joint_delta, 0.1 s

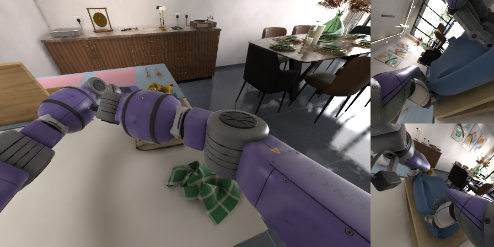R joints 107 -19 -89 54 37 -84 100, 583 200 859, 8 11 -99, 93 -36 4, 0, tips 25 45 123, 23 62 127, 4 54 124, -12 50 122. L joints 91 34 -45 48 88 -44 -67, 749 271 861, 45 3 -89, -58 77 -26, 2, tips 19 -44 122, 16 -62 126, 4 -59 126, -13 -54 122. Torso joints 372. Base. Head 4 42. Camera 187 5 1258, 74 5 -67, 7 -100 0

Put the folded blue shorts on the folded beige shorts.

R504508510517518498474500t496531483i497472488m500490495r500500500 L494514495529490498527498t501471484i504525490m501511495r500501500 B500500500
